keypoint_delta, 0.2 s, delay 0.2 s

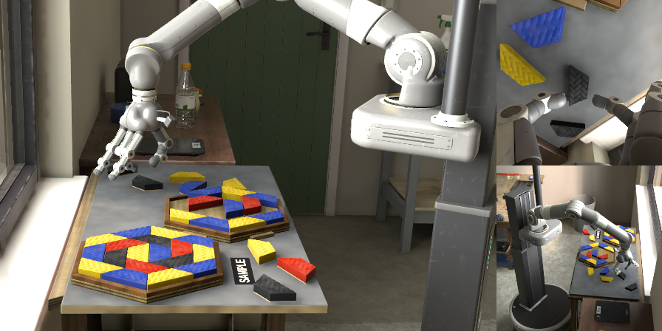R -240 565 1888, 0 100 0, -67 0 -74, 43, tips 0 -34 158, 30 123 159, 0 32 160, -30 120 161. Base. Camera 1465, 1 28 96, 100 -5 0

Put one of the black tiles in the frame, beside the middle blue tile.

R501527500497499496503499503t500503500i500502498m500498500r500504497 B500500500
